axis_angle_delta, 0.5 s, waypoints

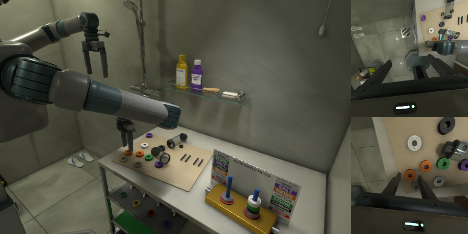R 485 -88 54, 0 0 -100, -25 -97 0, 60. L 490 104 445, 0 0 -100, 0 -100 0, 128. Base. Camera -158 -860 678, 75 52 -41, 57 -82 1

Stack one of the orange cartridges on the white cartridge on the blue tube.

right position: 0.0 -0.4 -3.1
left position: 0.0 0.0 0.0
base: 0.0 0.0 0.0
